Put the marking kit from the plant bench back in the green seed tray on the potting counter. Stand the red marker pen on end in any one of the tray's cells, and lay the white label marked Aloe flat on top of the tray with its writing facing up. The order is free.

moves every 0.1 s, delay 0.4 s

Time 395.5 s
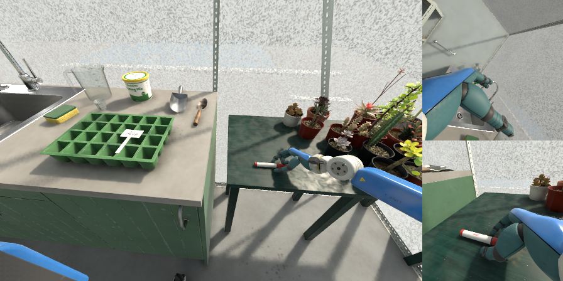C541 R565626359432573506510500600019t516523624i516571625m506543574e629573258 L383491336498507600598520501096t515512623i521394624m504394625e364555256 E506541

Rt500513497i502488497m500500497
R500497499t500508498i502492498m500500497
R500494499m500500497
R500488500m500500497
R500482500t501512497i501488497m500500497
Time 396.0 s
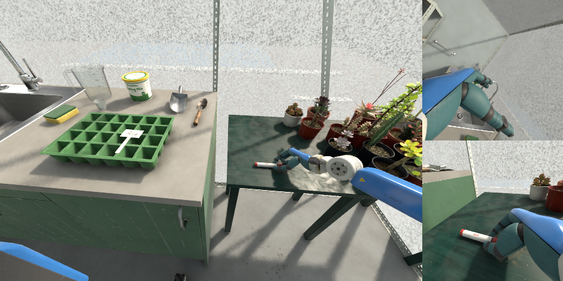C541 R565626359432573507510500600003t516534622i516560623m506544568e629573258 L383491336498507600598520501096t515512623i521394624m504394625e364555255 E506541

R500479499m500501498
R500477499m500501498
R500479499t501514496i502487495
R500483499
R500489499
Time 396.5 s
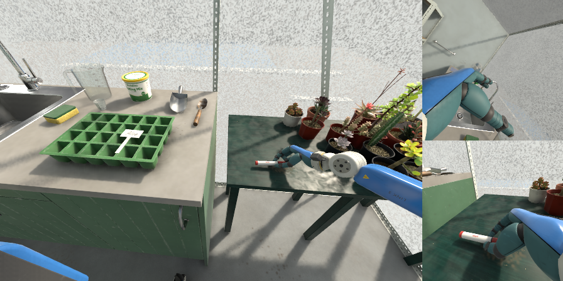C541 R565621359432573506510500600003t516534623i516560624m506544564e630571257 L383491336498507600598520501096t515512623i521394624m504394625e364555255 E506541

hold
hold
hold
R499496499499502500500
R497493499497503501500
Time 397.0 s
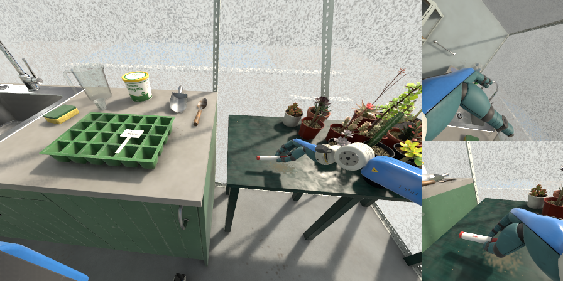C541 R565613359432573506510500600003t515534624i516560624m506545563e631567257 L383491336498507600598520501096t515512623i521394624m504394625e364555255 E506541

R495488498495505502500
R493485497493507502500
R490480496491510503500
R488477496489512504500
R488474496487514505500
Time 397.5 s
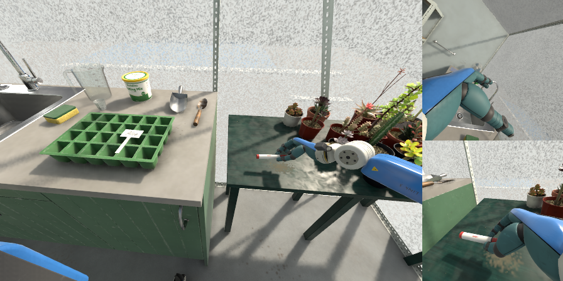C541 R564611359431572506514504599003t515534624i516560624m506545563e631565258 L383491336498507600598520501096t515512623i521394624m504394625e364555255 E506541

R487473495486515505500t503514496
R486473495486515505500
R485473495487514505500
R485475495487514505500
R485476495486514505500
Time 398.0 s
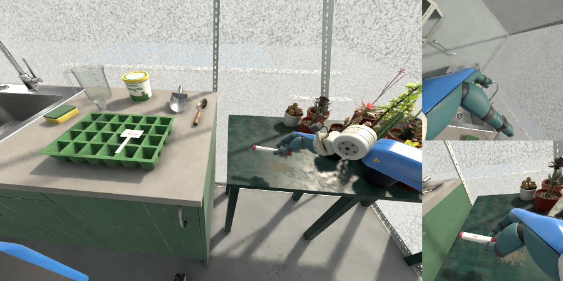C541 R558600358428569508533525591003t515534624i516560624m506545563e631559261 L383491336497507600598520501096t515512623i521394624m504394625e364555255 E506541

R484476495486514505500
R484476494486514505500
R484478494486514504500t502515495
R483478494487514504500
R483479495487515505500
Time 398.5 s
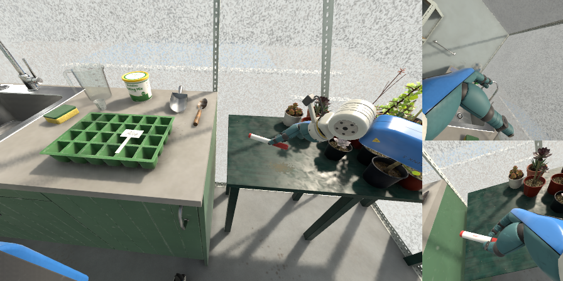C541 R551588356424564511551548571003t516534624i516560624m506545563e628555268 L383491336497507600598520501096t515512623i521394624m504394625e364555255 E506541

R482480494487515505500
R482481494486514505500
R482482494486514505500
R482482494487514505500
R481483494487514505500
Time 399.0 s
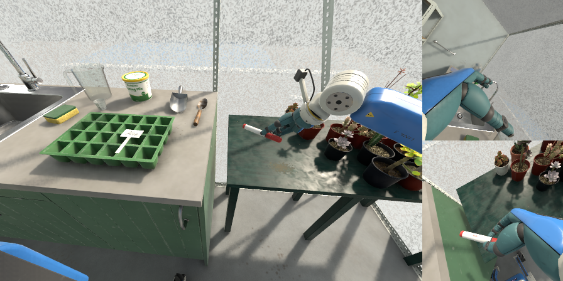C541 R543578354422561515560565546003t516534624i516560624m506545563e624551277 L383491336497507600598520501096t515512623i521394624m504394625e364555255 E506541

R480483493486514505500
R480484493486514505500
R480485493487514505500
R480486493487514505500
R479486493487514505500
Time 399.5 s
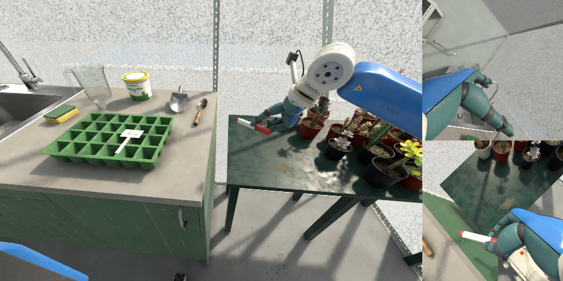C541 R532569351422558521561579510003t516534624i516560624m506545563e615546289 L383491336497507600598520501096t515512623i521394624m504394625e364555255 E506541

R479487493486514505500
R479488493486515505500
R478489492486515505500
R477489492487514505500e484491511
R477490492487514505500e485493510
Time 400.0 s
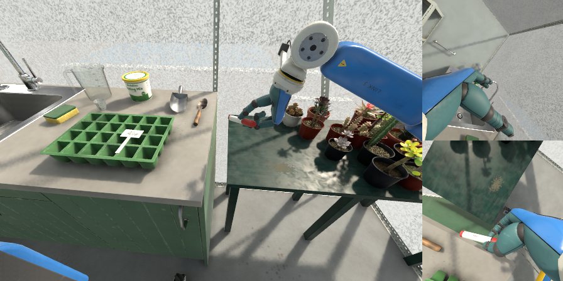C541 R522563348422557526554582480003t516534624i516560624m506545563e608543295 L383491336497507600598520501096t515512623i521394624m504394625e364555255 E506541

R477490492487514505500
R476492492486514505500
R476492493487514505500
R476493493487515505500
R475493492487515505500
